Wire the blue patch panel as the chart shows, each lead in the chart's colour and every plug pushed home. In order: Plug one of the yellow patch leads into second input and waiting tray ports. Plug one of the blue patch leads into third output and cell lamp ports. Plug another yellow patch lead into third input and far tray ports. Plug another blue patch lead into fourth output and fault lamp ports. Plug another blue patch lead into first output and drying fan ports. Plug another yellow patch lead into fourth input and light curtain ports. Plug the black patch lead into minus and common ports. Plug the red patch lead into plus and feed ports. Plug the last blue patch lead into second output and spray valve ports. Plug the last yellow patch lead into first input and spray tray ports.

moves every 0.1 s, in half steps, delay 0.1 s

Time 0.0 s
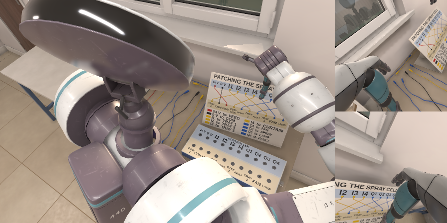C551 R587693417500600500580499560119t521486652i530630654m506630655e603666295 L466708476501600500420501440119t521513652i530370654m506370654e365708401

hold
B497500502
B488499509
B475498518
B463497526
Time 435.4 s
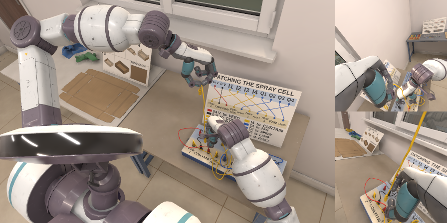C551 R514728382476597501505500600013t524535633i526581635m508554593e572730264 L509650387506597477403500474000t524452634i528434636m509445585e368604421

R484498501t499501500i500496500
R492500501t500502500i501495500
Rt500503500
Rt500504500i500495500
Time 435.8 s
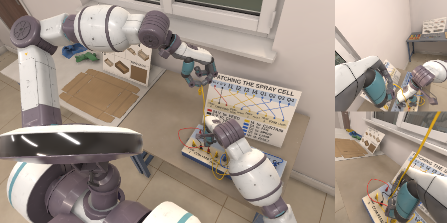C551 R511728382476597501505500600008t524537633i527576635m508554593e571731266 L509650387506597477403500474000t524452634i528434636m509445585e368604421

Ri500496500
Rt500504500i500495500
Rt500504500i501495500
Rt500504500i501495500
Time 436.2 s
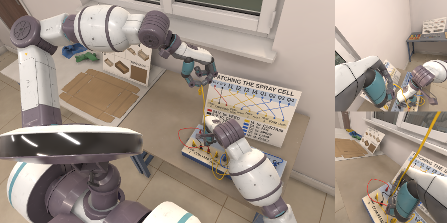C551 R511728382476597501505500600001t524541633i527570635m508554593e571731266 L509650387506597477403500474000t524452634i528434636m509445585e368604421

Rt500504500i501495500
Rt500504500i500496500
Rt500504500i500496499
Rt500505500i501496499
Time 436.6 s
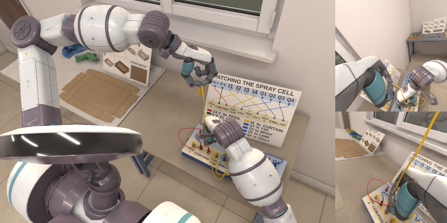C551 R511728382476597501505500600000t524545634i528565636m508554593e571731266 L509650387506597477403500474000t524452634i528434636m509445585e368604421

Rt500506499
Rt500503498i500497498m500500499
Rt500505497i500495497m500500496
R501498498i501494496
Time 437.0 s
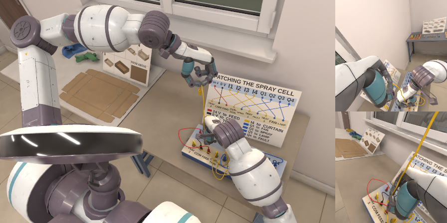C551 R511728382476597501505500600000t524546634i528565636m508554593e571731266 L509650387506597477403500474000t524452634i528434636m509445585e368604421

R506492495m500500496 L496504502
R514484491m500500496 L491510506
R523468485m500500496 L482520511
R533452479m500500496 L473526517
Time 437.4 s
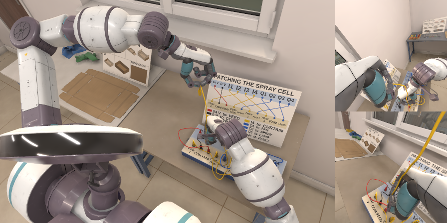C551 R514724380476597501505500600000t524546634i528565636m509555586e573728265 L507652389506597477403500474000t524452634i528434636m509445585e366606421

R535434479 L465534521
R532418484m500500496 L460538525
R524408490498500499500 L460544525e457528498
R516402499m500500496 L465546524500498500500
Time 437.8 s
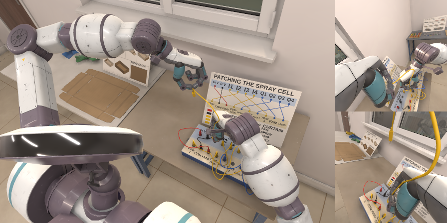C551 R521708376477597502505500600000t524546634i528565636m509555582e579720266 L499660394506597477403500474000t524452634i528434636m509445585e357613421

R510398503 L474548518500496500500
R508400506m500501498 L482554511500494500500
R508398506 L491558506500492500500e489518502
R506398505 L497562500500490500500e496512502
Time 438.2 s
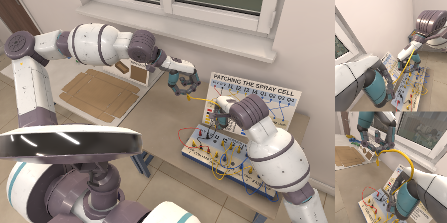C551 R523689377477597501505500600000t524546634i528565636m509555579e583712275 L495670397507597477404500471000t524452634i528434636m509445585e352617422

R504398505e530416544 L501564498500488500500e502512504
R500400507e531404535 L501564498502488501500e505516506
R495398506e532392528 L500564497502488501500e507516508
R490402510e521406535 L500564497500488500500e507520508
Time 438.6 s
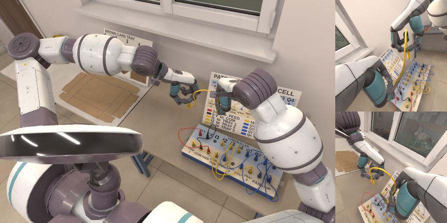C551 R523665378477597501505500600000t524546634i528565636m509556579e590689287 L495685396509597478408499462000t524452634i528434636m509445585e353621423

R487410511e510420537 L501556498501490498500m500500499e506520505
R486424509e511422523 L500548500501492498500t501495497i501504498m500500498e507518508
R490444507e509436511 L500536500500494500500t500496498i500503499e505514506
R495464504 L501524498500494500500e506512505
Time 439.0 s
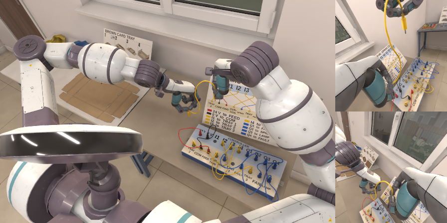C551 R520649380477597501505501600000t524546634i528565636m509556579e592675293 L495695396510597478410500457000t524452634i528434636m509445584e354624424

R499482502 L501512498m500500501e502502501
R500494500502500501500
hold
Lm500500501
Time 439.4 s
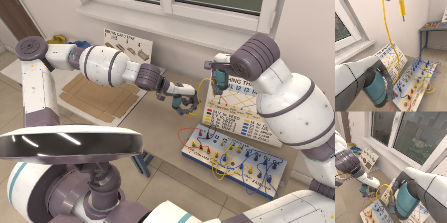C551 R520646380477597501505500600000t524546634i528565636m509556579e592671294 L495698396511597478411500455000t524452635i528435636m509446584e355626425

hold
hold
hold
hold
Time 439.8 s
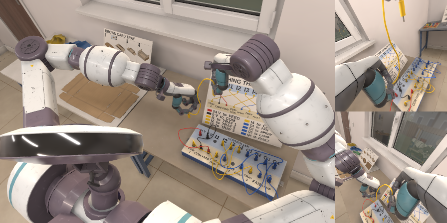C551 R520646380477597501505500600000t524546634i528565636m509556579e592671294 L495697396511597478411500455000t524452635i528435636m509446585e355625425

Li500502499
Lt500501498i500497499m500500502
Lt500511499i498487500m500501504
Lt500517500i498481500m500500507
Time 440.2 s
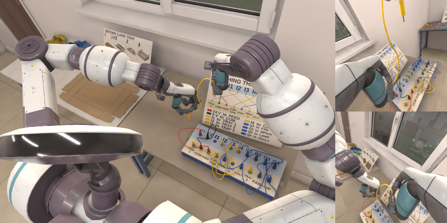C551 R520646380476597501505500600000t524546634i528565636m509556579e592671294 L495697396511597478411500455000t524452633i528433635m509446586e355625425

Lt500516502i498484500
Lt500509501
Lt500503499
hold
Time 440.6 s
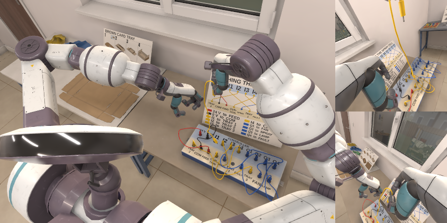C551 R520646380476597501505500600000t524546634i528565636m509556579e592671294 L495697396511597478411500455019t524469635i525414635m509446592e355625425

hold
L500502500
L500504500
L502506501
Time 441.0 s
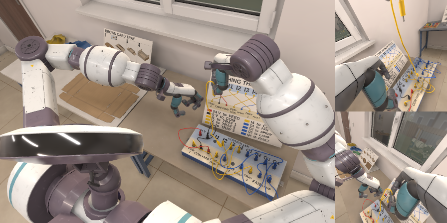C551 R520646380476597501505500600000t524546634i528565636m509556579e592671294 L495698396511597478411500455019t524469633i525414635m509446592e355625425

L503510502
L506524505
L512538507
L520558510
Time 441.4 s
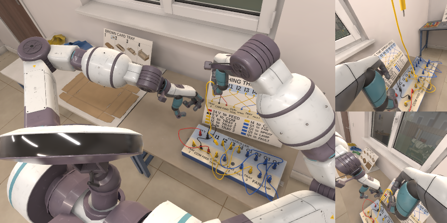C551 R520646380477597501505500600000t524546634i528565636m509556579e592671294 L497703397511597478411500455019t524469633i525414635m509446592e357628426

L525570510e535532516
L526578504e543536516
L528576498e541542518
L523570492e534542515
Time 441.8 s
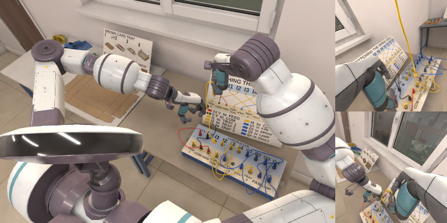C551 R520646381477597501505500600000t524546634i528565636m509556579e592671294 L502717398510597478411499455019t524469633i525414635m509446592e363633429

L519556491e526534512
Re500500500 L511542491e519528504
L509522494e512520504
L505508496e503508502
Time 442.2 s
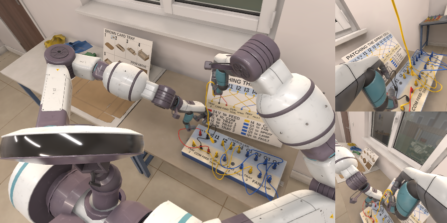C551 R520646381477597501505500600000t524546634i528565636m509556579e592671295 L506727397511597478411500455019t524469633i525414635m509446592e370641431

Le499506502
hold
hold
hold
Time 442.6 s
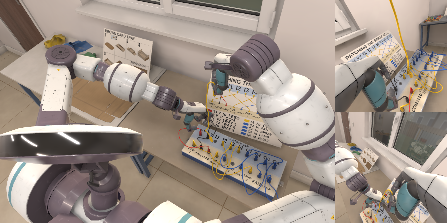C551 R520646380477597501505500600000t524546634i528565636m509556579e592671294 L506728396511597478411500455019t524469633i525414635m509446592e371642432

hold
hold
hold
hold
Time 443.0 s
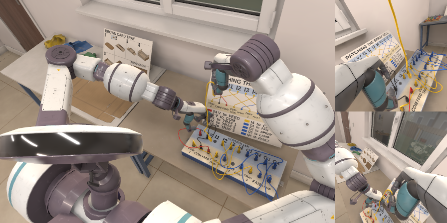C551 R520646380476597501505500600000t524546634i528565636m509556579e592671294 L506728396511597478411500455019t524469633i525414635m509446592e371642432

hold
hold
hold
hold
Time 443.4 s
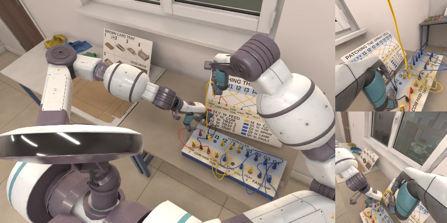C551 R520646380476597501505500600000t524546634i528565636m509556579e592671294 L506728396511597478411500455019t524469633i525414635m509446592e371642432

hold
hold
hold
hold
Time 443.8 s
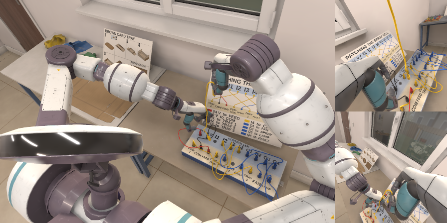C551 R520646380476597501505500600000t524546634i528565636m509556579e592671294 L506728396511597478411500455019t524469633i525414635m509446592e371642432

hold
hold
hold
hold
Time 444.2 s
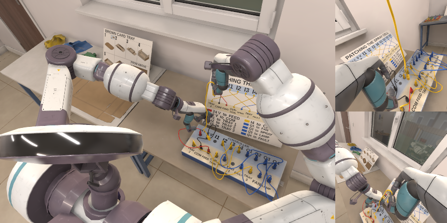C551 R520646380476597501505500600000t524546634i528565636m509556579e592671294 L506728396511597478411500455019t524469633i525414635m509446592e371642432

hold
hold
hold
L504498495498500499500
L508496489497500498500
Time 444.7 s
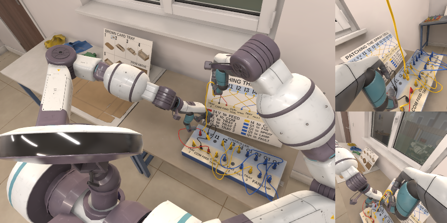C551 R520646380476597501505500600000t524546634i528565636m509556579e592671294 L506728396511597478411500455019t524469633i525414635m509446592e371642432

L514496481497500498500
L518494476497500498500
L520494473497500498500e522500504
L518496471497500498500e522498504
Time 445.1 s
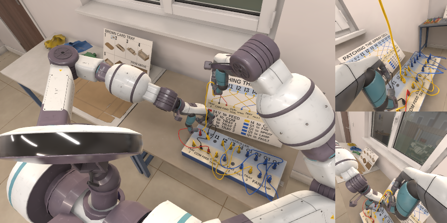C551 R520646380477597501505500600000t524546634i528565636m509556579e592671294 L508727393512596476411500455019t524469633i525414635m509446592e373643432

L514498478e518502503
L508500486
hold
hold
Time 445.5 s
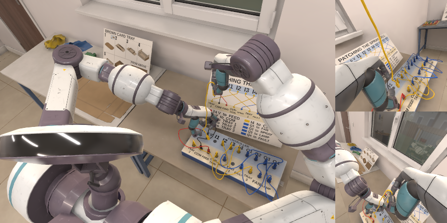C551 R520646380476597501505500600000t524546634i528565636m509556579e592671294 L512727388513596475411500455019t524469633i525414635m509446592e377644433

hold
L500500500
L500500497t500497500i500504500
L502502494t500495500i501505500
L504502488i501505500
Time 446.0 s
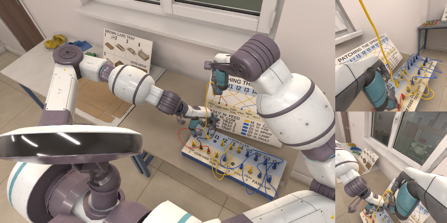C551 R520646380476597501505500600000t524546634i528565636m509556579e592671294 L511727387513596475411500455018t524469633i525415635m509446592e377644433

L507500483498500499500i501505500
L507500483i500505500
L505500486t500498500i500505500
L503500492t500498500i500505500
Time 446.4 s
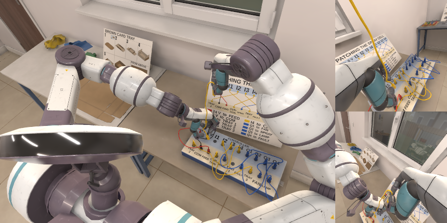C551 R520646380477597501505500600000t524546634i528565636m509556579e592671294 L513727384514596474411500455010t524464633i526422635m509446592e379645433

Lt500497500i501505500
Lt500497500i501505500
Lt500496500i501505500
Lt500496500i500505500
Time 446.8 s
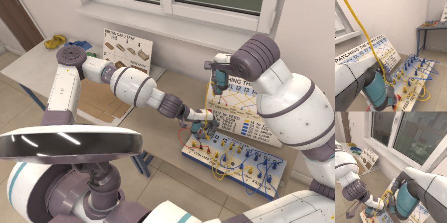C551 R520646380477597501505500600000t524546634i528565636m509556579e592671294 L513727383514596474411501455003t524461633i527429636m509446592e380645433

Lt500496500i500505500
Lt500495500
Lt500495500
Lt500495500i501504499
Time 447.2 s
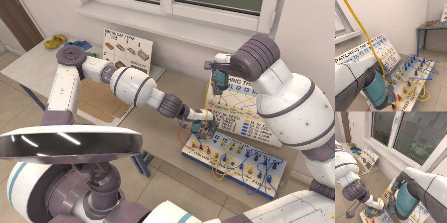C551 R520646380476597501505500600000t524546634i528565636m509556579e592671294 L513727383514596474411501455000t524456634i528434636m509446592e380645433

Lt500495499i501505498
Lt500499499i500502499
Lt500496498i500504498m500500499
Lt500495497i501505497m500501496
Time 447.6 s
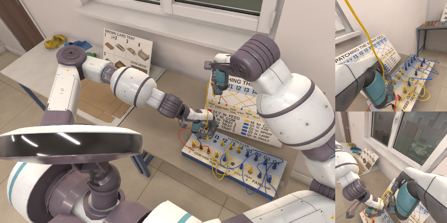C551 R520646380476597501505500600000t524546634i528565636m509556579e592671294 L513727383514596474411501455000t524455634i528434636m509446592e380645433

hold
R506504499 Lm500500496
R514510495 Lm500500496
R528518488 Lt500494497m500500496
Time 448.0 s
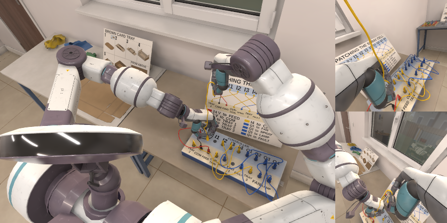C551 R520646380477597501505500600000t524546634i528565636m509556579e592671294 L513727383514596474411501455000t524455634i528434636m509446588e380645433

R544530480 Lm500500496
R560540472 L503500500m500500496
R572550469 L505498504500502503500
R574556470 L512498514502506501500m500500497
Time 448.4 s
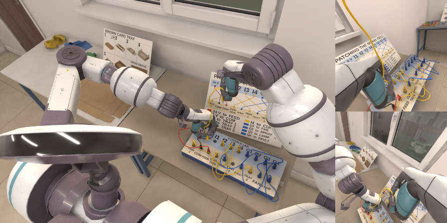C551 R529652377477597501505500600000t524546634i528565636m509556579e594676283 L513727383514596474411501455000t524454634i528434636m509446583e380645433

R564562473500498500500 L523498526503510502500e517474500
R550570479498496499500 L535498543505516504500m500499498e530462500
R535580486498492499500 L548496560506524505500e544456497
R520592493497490500500 L553502563506524505500
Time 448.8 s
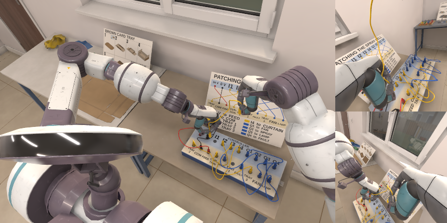C551 R543665371477597501504500600000t524546634i528565636m509556579e595684264 L518727389510596476408500462000t524454634i528434636m509446580e384640433

R508596499499490502500 L551510559505522504500
R502600501500488500500 L539528545503518502500
R499600502500486500500e486534458 L523544529503510502500e534512500
R497600500499486502500 L506554512503504500500e522518501
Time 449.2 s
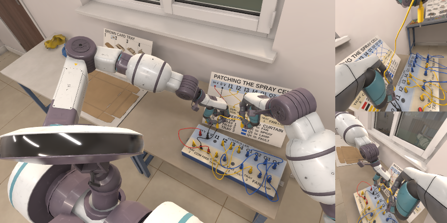C551 R545686370476597498495501600000t524546634i528565636m509556579e593693253 L528729401503597478403498478000t524454634i528434636m509445579e395637432

R500600500499488502500 L495554496
R500600500500488500500 L489552485
R499600502500490500500 L485546477
R499596502500490500500 L486536478
